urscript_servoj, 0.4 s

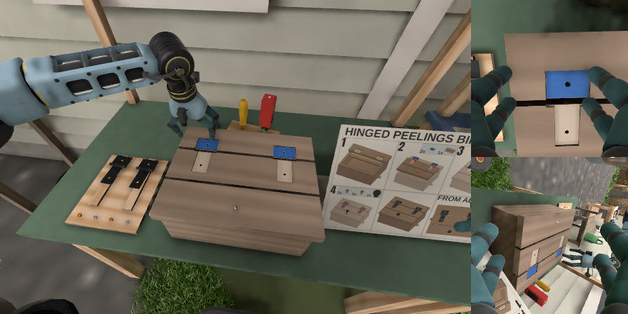R joints 113 111 -93 122 148 -96 -79, 273 -290 320, -8 82 -56, -20 54 82, 99, tips 19 -58 131, 19 58 131, -19 58 131, -19 -58 131. L joints 102 43 -99 97 -91 80 -38, 542 174 198, 22 -2 -98, -3 -100 1, 73, tips 19 45 131, 19 -44 131, -19 -45 131, -19 44 131. Torso joints 676. Base. Head 8 49. Camera 130 10 581, 65 9 -76, 14 -99 0
servoj([1.9652, 1.9427, -1.6270, 2.1379, 2.5900, -1.6756, -1.3730]) # right
rq_move(29) # right
set_thumb([0.019, -0.058, 0.131]) # right
set_index([0.019, 0.058, 0.131]) # right
set_middle([-0.019, 0.058, 0.131]) # right
set_ring([-0.019, -0.058, 0.131]) # right
servoj([1.7879, 0.7557, -1.7229, 1.6860, -1.5820, 1.3992, -0.6716]) # left
rq_move(88) # left
set_thumb([0.019, 0.045, 0.131]) # left
set_index([0.019, -0.044, 0.131]) # left
set_middle([-0.019, -0.045, 0.131]) # left
set_ring([-0.019, 0.044, 0.131]) # left
set_torso([0.676])
set_base([0.000, 0.000, 0.0000])
set_head([0.1384, 0.8560])

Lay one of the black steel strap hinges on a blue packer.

servoj([1.9651, 1.9413, -1.6265, 2.1379, 2.5891, -1.6755, -1.3721]) # right
rq_move(27) # right
set_index([0.019, 0.057, 0.131]) # right
set_middle([-0.019, 0.057, 0.131]) # right
set_ring([-0.019, -0.059, 0.131]) # right
servoj([1.7735, 1.0797, -1.7211, 1.7335, -1.6165, 1.3619, -0.9585]) # left
set_index([0.019, -0.045, 0.131]) # left
set_ring([-0.019, 0.045, 0.131]) # left
set_base([0.000, 0.000, 0.0002])
